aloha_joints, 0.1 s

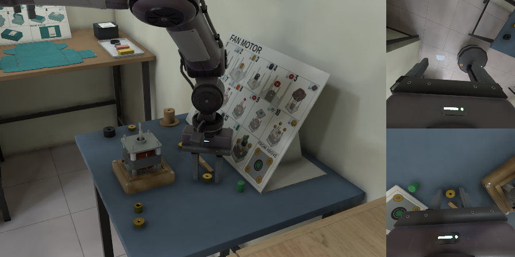R joints 87 38 -126 77 -52 6 -86, 519 -277 16, 0 0 -100, -61 79 0, 40. L joints -9 123 4 111 -71 28 120, 401 424 309, 0 0 -100, 0 -100 0, 110. Torso joints 817. Base. Camera -24 -851 546, 58 67 -46, 76 -66 0
[-0.153, 2.149, 0.069, 1.945, -1.239, 0.488, 2.094, 1.00, 1.517, 0.658, -2.202, 1.340, -0.907, 0.097, -1.497, 0.37, 0.817, 0.000, 0.000, 0.000]

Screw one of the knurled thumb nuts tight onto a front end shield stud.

[-0.153, 2.149, 0.069, 1.945, -1.239, 0.488, 2.094, 1.00, 1.517, 0.658, -2.202, 1.340, -0.907, 0.097, -1.497, 0.00, 0.817, 0.000, 0.000, 0.000]
